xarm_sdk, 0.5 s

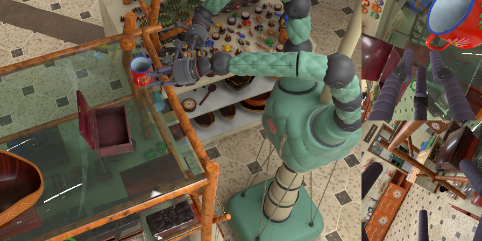R 478 -280 1480, 62 78 -7, 72 -60 -34, 102. L 685 -112 1643, 82 -44 -38, -57 -71 -42, 26. Camera 977 838 2811, -22 -53 -82, -92 39 0
right.set_servo_cartesian([477.6, -280.4, 1479.7, -101.8, -70.0, -27.4])
right.set_gripper_position(850)
left.set_servo_cartesian([685.4, -111.7, 1643.0, -132.3, -55.7, -81.2])
left.set_gripper_position(214)

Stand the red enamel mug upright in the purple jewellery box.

right.set_servo_cartesian([477.8, -280.4, 1479.6, -101.9, -69.9, -27.3])
left.set_servo_cartesian([715.9, -129.1, 1614.6, -131.0, -55.4, -83.2])
